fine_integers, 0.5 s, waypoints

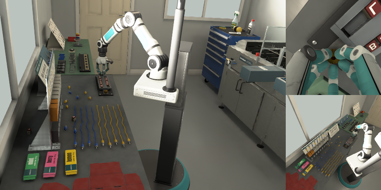R 572 -270 50, 0 0 -100, 94 33 0, 18, tips 0 -17 147, 17 -5 146, 10 14 147, -10 14 146, -16 -5 147. Base. Camera -221 1751 883, 19 -89 -42, -97 -24 8
57196,-27039,4952,-18174,-25609,-36,1850,0,-1725,14705,1658,-531,14623,1021,1404,14686,-1029,1370,14624,-1636,-518,14670,0,0,0

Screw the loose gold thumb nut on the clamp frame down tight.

57193,-27021,4949,-3076,-31216,-32,1809,0,-1722,14707,1664,-578,14651,1017,1384,14697,-955,1351,14602,-1633,-508,14663,-7,52,0
